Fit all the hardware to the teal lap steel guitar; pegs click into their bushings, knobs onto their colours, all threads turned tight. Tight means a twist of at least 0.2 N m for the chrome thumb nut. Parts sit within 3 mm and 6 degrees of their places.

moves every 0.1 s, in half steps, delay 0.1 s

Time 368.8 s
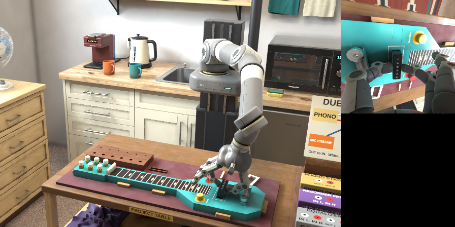C520 R551684563476596517409472531017t500477658i530595676m500517659r470595677e576591642

R498506492
R501504488
R503504487
R501504488497500499500
R497508490495500498500
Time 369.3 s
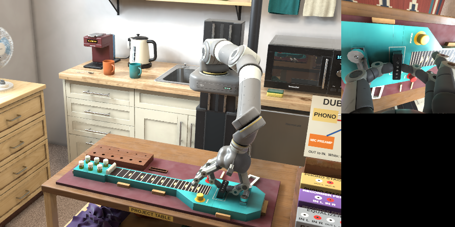C520 R551685562479596517409474532017t500477658i530595676m500517659r470595677e575592642

R497510495493498495500
R496514497492498493500
R496514497489500492500
R497514499489500492500
R497512499490500489500
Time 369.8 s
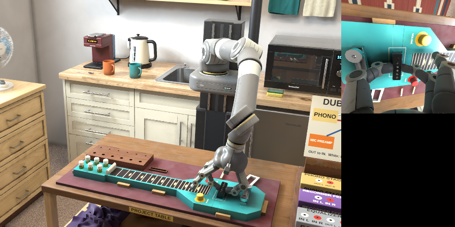C520 R550688563485599508407483533017t500477658i530595676m500517659r470595677e577582644

R496510497494500492500
hold
hold
hold
Rt500504498m500495498
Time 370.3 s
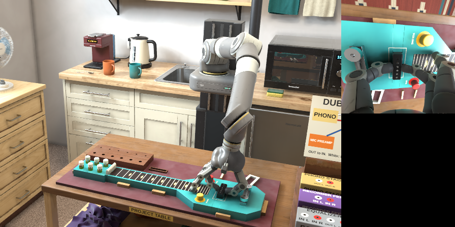C520 R550689563488599505407487533017t500477658i530595676m500517659r470595677e576579645

Rt500500499m500499500
R498502496t500498500m500501500
R498498496t500497500m500502500
R497482495t500496500m500503499
R502468499499496498500t500492501i500508496m500509499r500509496
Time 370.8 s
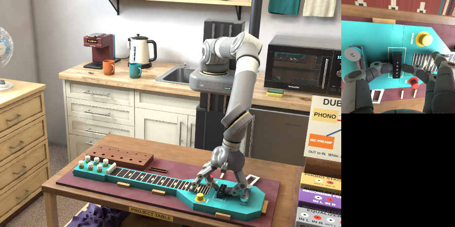C520 R550687563488599505407487534022t500474658i530595676m500519660r470595677e576578645

R520470517499476498500t500489500i500516491m500514500r500517491
R537478533502450499500t500492500i500517490r500518489
R542490539502426499500t500495500i500516490r500514490
R540498538501408497500i500512492r500512491
R535502538501400497500i500510493r500511491
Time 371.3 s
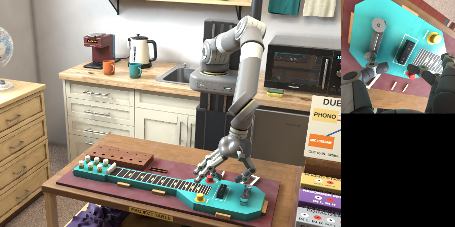C520 R559681572489599498403489480045t500464658i530617663m500533660r470616664e579560652

R534502536501400497500i500508494r500508493
R536504535504400498500r500505496
R536504535504400498500
R536504535504400498500
R534502536504400498500
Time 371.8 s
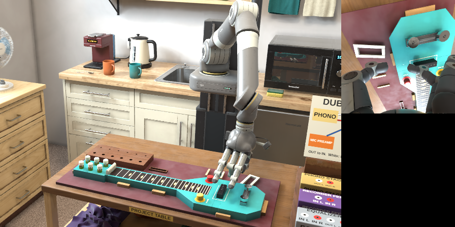C520 R568681582495600492453491412046t500464658i530623658m500533660r470625657e573549657

R536502535504400498500i500502498
R535504534504400498500
R532512533504400500500
R532520531504400500500
R529534526503408501500
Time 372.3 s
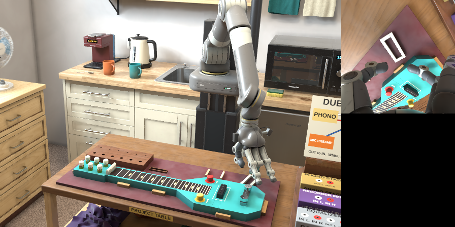C520 R579683593503600494555494417046t500464658i530623659m500533660r470625657e560543660

R522546520503424501500
R512546510503454501500
R503538501502484499500
R501522497
hold
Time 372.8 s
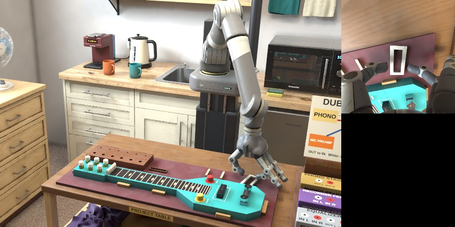C520 R582692596504600497582495443046t500464658i530623659m500533660r470625657e558549656

R499504498500500500500
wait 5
R499502498
hold
hold
hold
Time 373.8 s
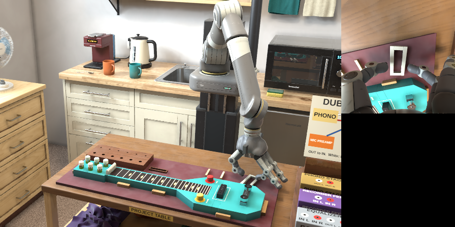C520 R582692596504600497582495443046t500464658i530623659m500533660r470625657e558549656

R501518497i500502498m500499500
R500530496t500503500i500499500m500495499r500498501
R500526496t500500501i500502498m500499500r500500499
R498514496t500503499i500501499m500495499r500499501
Rt500501499i500505496m500499500r500502499
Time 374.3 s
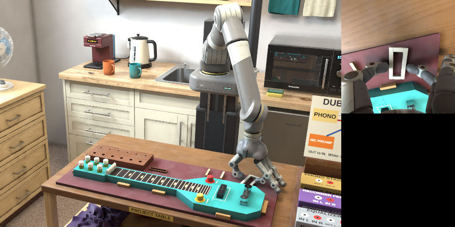C520 R582696596504600497582495443042t500465658i530620661m500530659r470624657e558552654

Rt500504498i500502498m500495499r500497503
Rt500501500i500504496m500503501r500500499
Rm500503501
Rt500499501r500505496
Rt500505500m500496500r500505496
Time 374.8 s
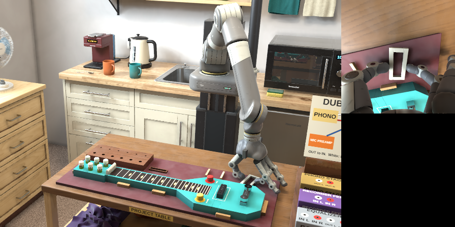C520 R582697596504600497582495443041t500467658i530624657m500531660r470620661e558552654

Rt500502500i500499501m500497500r500504497
Rt500503499i500495505m500497499r500499501
Rt500501500i500500501r500501499
Ri500496503m500498499r500499501
Rt500501500r500498502
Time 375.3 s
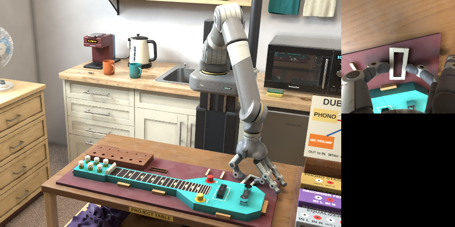C520 R582696596504600497582495443036t500469658i530622660m500529659r470622659e558552654

Rt500502500i500497503m500498500r500496503
Ri500500499r500496503
Ri500501499r500497502
Ri500499500r500495504
R500498496i500494504m500497499r500494504
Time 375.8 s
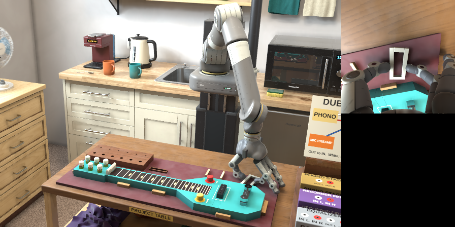C520 R582696596504600497582495443036t500469658i530617663m500529660r470617663e558552654

R500488496500502500500
R499470498500512500500
R498454496500526500500t500502499r500498501
R493442490500558500500
R485442483500590500500
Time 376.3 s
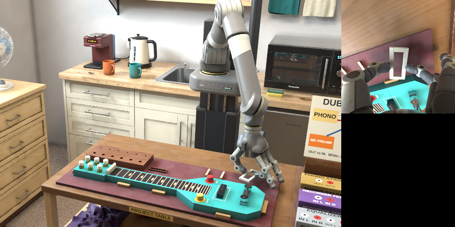C520 R582686596503600496566495425036t500469658i530611667m500528660r470610668e560545659

R477456472500604500500
R467472463502606499500
R459486456502606499500
R455498451500606500500
R457502450500604500500
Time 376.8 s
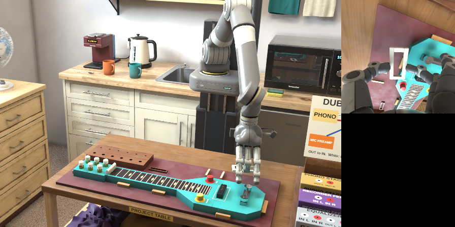C520 R572678586499600495471495405036t500469658i530611667m500528660r470610668e569545660

R457504450501604502500
R455504451501604502500
R455504451498604501500
R455502451498606501500
R455504451498604501500
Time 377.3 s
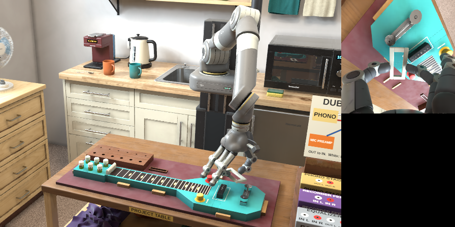C520 R560678574495600499403495475036t500469658i530611667m500528660r470610668e575557653

R456510448500594500500
R455516451500580500500
R467524465498548501500
R483528480498518501500
R495520489
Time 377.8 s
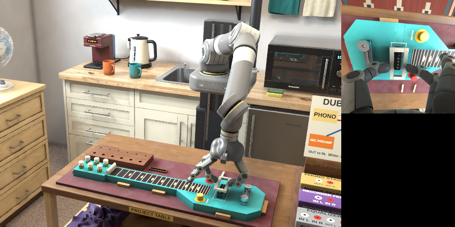C520 R551682564495600502406495534036t500469658i530611667m500528660r470610668e573572646

hold
hold
hold
R500504496
hold
R498504496
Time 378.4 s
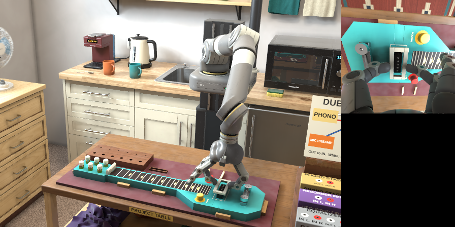C520 R551683564495600502406495533036t500469658i530611667m500528660r470610668e573573646

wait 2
R499504494499500498500
R499506494500502496500
R499508494
R500510496
R500512496
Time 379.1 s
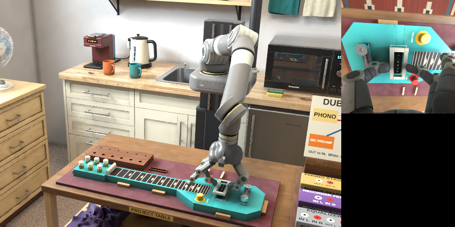C520 R551684563497600502406497534036t500469658i530611667m500528660r470610668e572573646

R498512496
R497514495
R498514496
R498514496
R498512496
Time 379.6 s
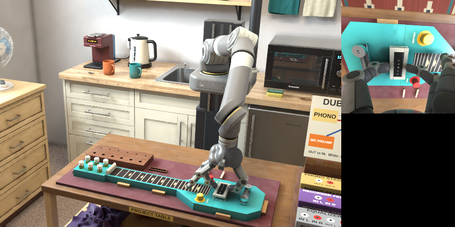C520 R551687564497600502406497534036t500469658i530611667m500528660r470610668e572575645

R497512495
R499510494
R500508496
hold
hold
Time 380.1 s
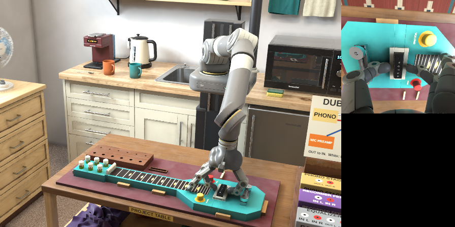C520 R551689563497600502406497534036t500469658i530611667m500528660r470610668e572576645

hold
hold
hold
R497504495
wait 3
R497502495t500501500m500499500
Rt500500499m500499500
R500500496t500498500m500502500
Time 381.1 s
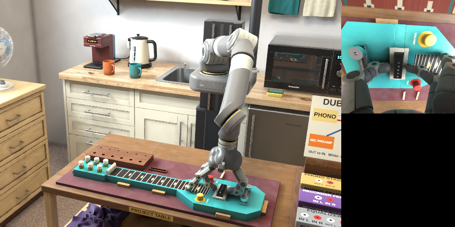C520 R551688563497600502406497534036t500469658i530611667m500529660r470610668e572576645

R500498496t500497500m500503500
R500490496t500495500i500501499m500505500r500501499
R498478496i500507495r500507495
R499456498i500510493r500510493
R500438500i500510493r500510493
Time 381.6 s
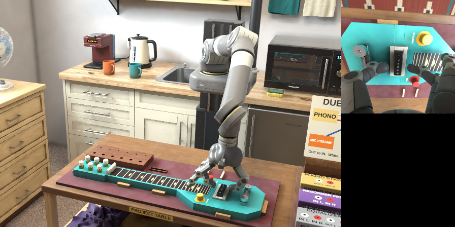C520 R551682563497600501406497534045t500465658i530616664m500533660r470615664e572572646

R500432513i500507494r500508494
R500436527i500504496r500505496
R501442538r500503497
R500450545i500503497r500502498
R501460547i500503497
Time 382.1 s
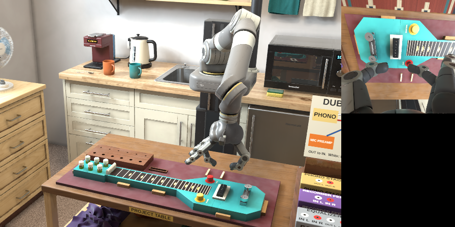C520 R551665572497600501406497534046t500465658i530619662m500533660r470624658e575554654

R501468542i500503497
R500478531i500503497
R499488521i500507494
R500498509
hold
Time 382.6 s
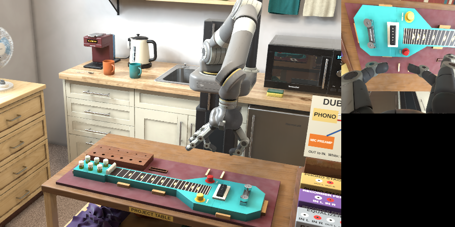C520 R551659581497600501406497534046t500465658i530620661m500533660r470624657e577546660

Ri500503497
hold
hold
Ri500503497
hold
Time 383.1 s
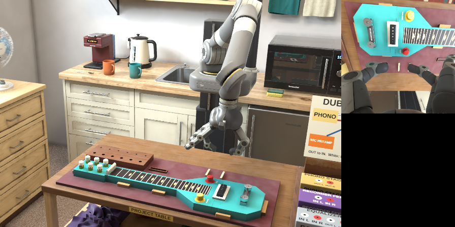C520 R552659581497600502406497534046t500465658i530622660m500533660r470624657e577546661

hold
hold
hold
hold
hold
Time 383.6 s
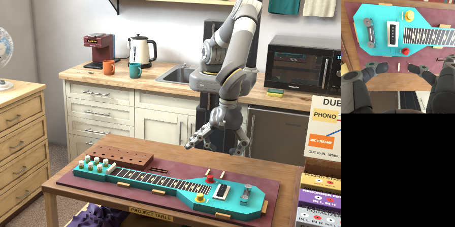C520 R552659581497600502406497534046t500465658i530622659m500533660r470624657e577546661

done
